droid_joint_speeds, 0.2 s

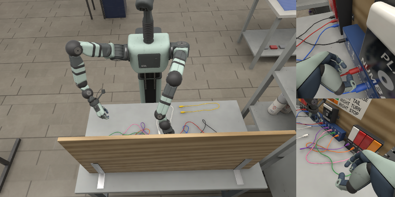R joints 145 39 -28 123 -33 -6 -48, 404 -288 146, -11 41 -91, 97 26 0, 10, tips 14 24 91, 14 55 92, 5 37 62, -8 34 55. L joints 103 -13 18 70 44 -6 114, 632 138 58, 62 -20 -76, 11 -93 34, 11, tips 14 -23 90, 15 -56 92, 5 -37 61, -8 -33 57. Torso joints 829. Base. Camera 1077 -1 1247, -59 -1 -81, 2 100 -3

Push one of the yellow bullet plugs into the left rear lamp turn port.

[0.00, -0.01, 0.01, 0.00, 0.00, 0.00, 0.01, 0.87, 0.000, 0.000, 0.000, 0.000, 0.000, 0.000, 0.000, 0.000, 0.000, 0.000, 0.000, 0.000, 0.62, 0.56, 0.41, 1.58, 0.07, 1.15, -0.43, 0.86, 0.000, 0.000, 0.000, 0.000, 0.000, 0.000, 0.000, 0.000, 0.000, 0.000, -0.004, -0.006, -0.002, 0.000, 0.000, 0.00]
